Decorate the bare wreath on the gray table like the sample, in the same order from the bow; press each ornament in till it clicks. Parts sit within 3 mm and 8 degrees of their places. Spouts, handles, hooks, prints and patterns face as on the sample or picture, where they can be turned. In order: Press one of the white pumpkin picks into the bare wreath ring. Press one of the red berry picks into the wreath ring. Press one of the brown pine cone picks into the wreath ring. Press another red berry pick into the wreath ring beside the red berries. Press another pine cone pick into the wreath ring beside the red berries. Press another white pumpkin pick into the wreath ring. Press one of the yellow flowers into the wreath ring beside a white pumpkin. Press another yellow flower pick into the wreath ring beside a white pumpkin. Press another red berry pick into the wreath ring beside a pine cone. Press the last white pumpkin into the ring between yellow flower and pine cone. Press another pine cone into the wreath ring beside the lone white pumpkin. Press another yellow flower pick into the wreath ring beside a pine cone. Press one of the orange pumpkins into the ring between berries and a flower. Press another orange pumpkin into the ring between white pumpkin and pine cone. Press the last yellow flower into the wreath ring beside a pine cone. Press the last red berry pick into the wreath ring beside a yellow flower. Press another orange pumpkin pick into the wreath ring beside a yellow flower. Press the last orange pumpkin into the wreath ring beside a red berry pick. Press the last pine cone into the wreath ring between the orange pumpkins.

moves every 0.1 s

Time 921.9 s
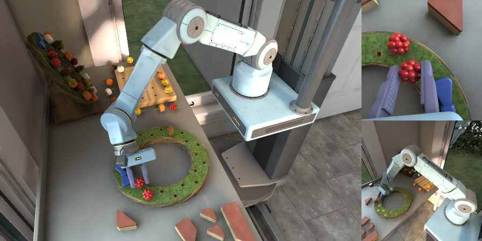C544 R467669359522574437406500467029e503574426

R500506500
R500506500
R500505500
R500506500
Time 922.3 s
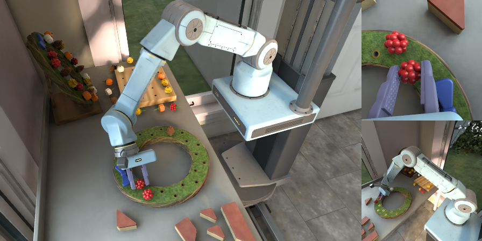C544 R467671359522574437406500467029e502575426

R500508500
R500511500
R500513500
R499501499500500500500
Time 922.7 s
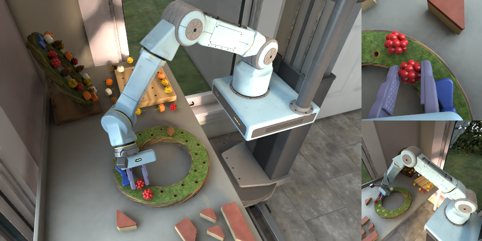C544 R467671359523574436406500467029e502576426

R500501500
R500501500
hold
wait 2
R500501500501500500510
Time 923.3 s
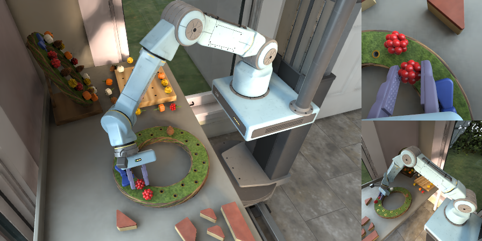C544 R467671359523574436406500467029e502575426

R500501500501500500507
hold
hold
hold
R499499500
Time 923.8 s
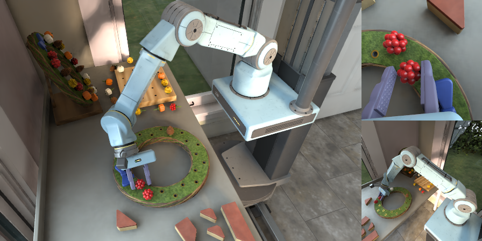C544 R467671359523574437406500467036e502576426

R499498500
R499495500
R499491500
R499481502
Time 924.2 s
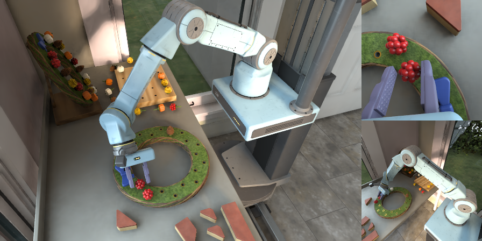C544 R467668359523574437406500467036e503574426

R498473507502499501500
R491475525507496504500
R485483543511494506496
R481491553513494507500
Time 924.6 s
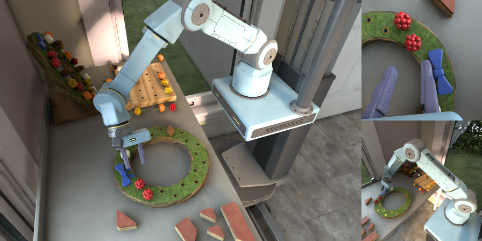C544 R462659372521582447408498461032e507566430

R480495555514493508500
R480498555514493508500
R479500556515493507500
R479500556515493508500
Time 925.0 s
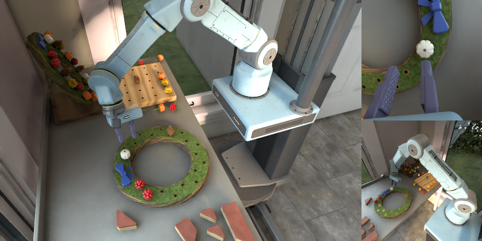C544 R454658396516593468413498451032e508561434

R479501555514493508500
R480503556515493508500
R480504555515493507500
R479504555514493508500
